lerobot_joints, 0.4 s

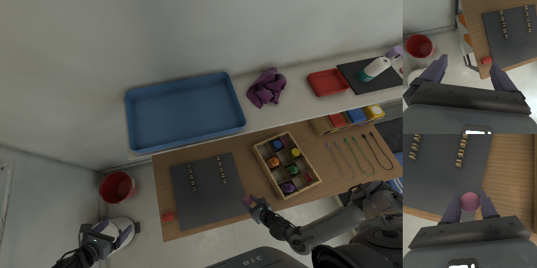R joints 8 50 -115 95 57 -27 -128, 134 -246 106, 57 18 -80, 31 -95 0, 42. L joints -37 95 -41 129 13 -16 -117, 213 336 281, 38 -32 -87, -48 -87 12, 94. Torso joints 708. Base. Head -17 69. Camera 213 -16 1036, 35 -11 -93, -29 -96 0
{"right_j1.pos": 8.0, "right_j2.pos": 50.3, "right_j3.pos": -115.3, "right_j4.pos": 94.9, "right_j5.pos": 57.3, "right_j6.pos": -27.5, "right_j7.pos": -128.2, "right_grip.pos": 45, "left_j1.pos": -37.3, "left_j2.pos": 95.3, "left_j3.pos": -41.0, "left_j4.pos": 128.8, "left_j5.pos": 13.3, "left_j6.pos": -16.4, "left_j7.pos": -116.9, "left_grip.pos": 100, "t1.pos": 708.5, "forward.pos": 0.0, "left.pos": 0.0, "turn_left.pos": 0.0, "pan.pos": -17.0, "tilt.pos": 68.8}

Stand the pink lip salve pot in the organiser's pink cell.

{"right_j1.pos": 10.0, "right_j2.pos": 63.3, "right_j3.pos": -113.1, "right_j4.pos": 104.5, "right_j5.pos": 58.8, "right_j6.pos": -31.0, "right_j7.pos": -117.3, "right_grip.pos": 37, "left_j1.pos": -37.2, "left_j2.pos": 95.1, "left_j3.pos": -40.9, "left_j4.pos": 128.7, "left_j5.pos": 13.2, "left_j6.pos": -16.4, "left_j7.pos": -117.0, "left_grip.pos": 100, "t1.pos": 708.9, "forward.pos": 0.0, "left.pos": 0.0, "turn_left.pos": 0.0, "pan.pos": -16.9, "tilt.pos": 68.8}
